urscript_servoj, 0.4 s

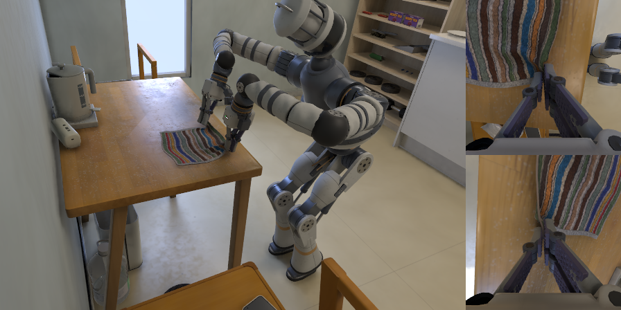R joints 135 57 81 129 80 70 -30, 438 -163 779, 40 18 -90, 88 21 43, 1. L joints 127 31 92 106 -82 -80 170, 429 40 786, 7 -23 -97, -100 -7 -6, 2. Torso joints 324. Camera 873 902 1358, -40 -75 -53, -90 43 8
servoj([2.3552, 1.0013, 1.4086, 2.2520, 1.3931, 1.2276, -0.5290]) # right
rq_move(252) # right
servoj([2.2206, 0.5427, 1.6106, 1.8549, -1.4354, -1.3969, 2.9587]) # left
rq_move(251) # left
set_torso([0.324])

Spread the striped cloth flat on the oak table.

servoj([2.3542, 0.9990, 1.4049, 2.2541, 1.4005, 1.2327, -0.5292]) # right
rq_move(255) # right
servoj([2.2061, 0.5393, 1.6002, 1.8378, -1.4324, -1.3867, 2.9471]) # left
rq_move(255) # left
